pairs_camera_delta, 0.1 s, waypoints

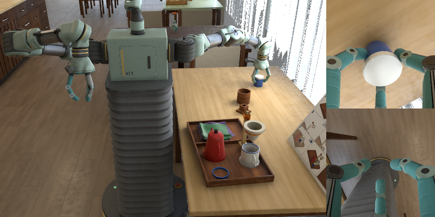R -297 -44 1248, 3 97 24, -71 -15 69, 38, tips 0 -27 147, 23 13 146, -23 13 147. L 604 -187 2100, 5 78 63, -7 -62 78, 51, tips 0 33 147, 29 -16 147, -29 -17 147. Base. Camera 883, -2 -88 -47

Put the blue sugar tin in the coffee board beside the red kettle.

R: position x=+0 y=+0 z=+0 grip=+1 thumb thumb_x=+0 thumb_y=+0 thumb_z=+0 index index_x=+0 index_y=+0 index_z=+1 middle middle_x=-1 middle_y=+1 middle_z=+0 | L: position x=+0 y=+0 z=+0 grip=-17 thumb thumb_x=+0 thumb_y=-14 thumb_z=-5 index index_x=-18 index_y=+10 index_z=-7 middle middle_x=+18 middle_y=+10 middle_z=-7 | base forward=+0 left=+0 turn_left=+0.0
